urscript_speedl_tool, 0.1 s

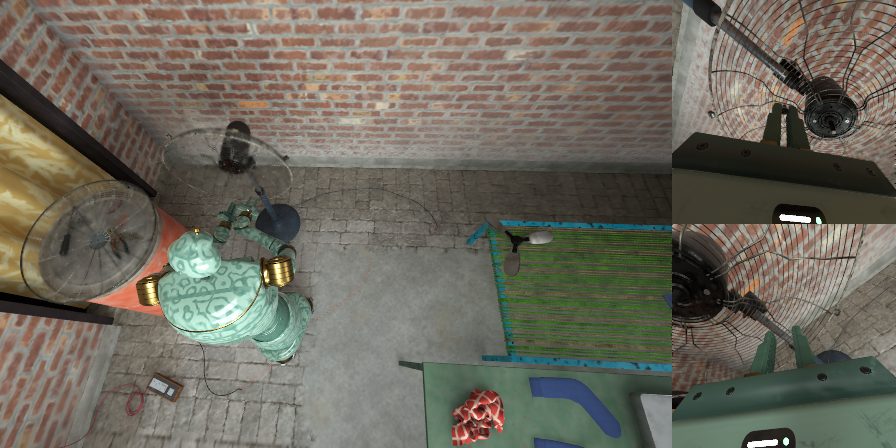R -524 1442 791, 10 35 93, 88 41 -24, 24. L -654 1488 786, 16 9 98, -40 -90 15, 9. Base. Camera 2359, -4 91 40, 100 4 0

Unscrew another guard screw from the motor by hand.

speedl(in_tool([0.067, -0.188, -0.038, 0.40, 0.53, 0.03]), a=5) # right
rq_move(200) # right
speedl(in_tool([0.013, -0.093, -0.047, 0.06, -0.02, 0.78]), a=5) # left
rq_move(255) # left
set_base([0.000, 0.000, 0.00])
